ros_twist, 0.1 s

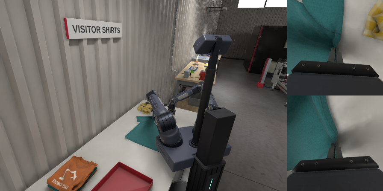R 491 -94 31, -9 17 -98, 37 -91 -19, 3. L 621 22 31, -9 8 -99, 86 -50 -12, 3. Base. Camera -693 664 889, 86 -34 -39, -35 -94 4

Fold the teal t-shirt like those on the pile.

right_twist: {linear: {x: 0.004, y: -0.005, z: -0.008}, angular: {x: -0.13, y: -0.06, z: 0.01}}
right_gripper: {position: 0.018}
left_twist: {linear: {x: 0.008, y: -0.006, z: -0.003}, angular: {x: -0.10, y: -0.13, z: 0.00}}
left_gripper: {position: 0.018}
cmd_vel: {linear: {x: 0.000, y: 0.000}, angular: {z: 0.00}}
